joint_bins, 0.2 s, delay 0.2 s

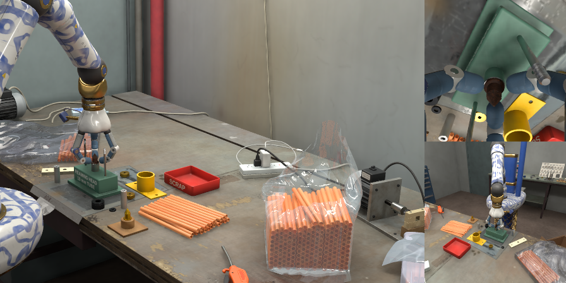R joints -21 35 7 102 -6 44 29, 483 202 77, 0 0 -100, 100 1 0, 25, tips 0 -21 133, 18 10 133, -18 10 133. Torso joints 481. Base. Camera -387 -1312 718, 61 72 -32, 77 -64 2

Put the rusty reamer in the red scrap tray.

128 128 128 128 128 128 128 15 128 131 128 125 127 128 131 127 128 128 128 128 128
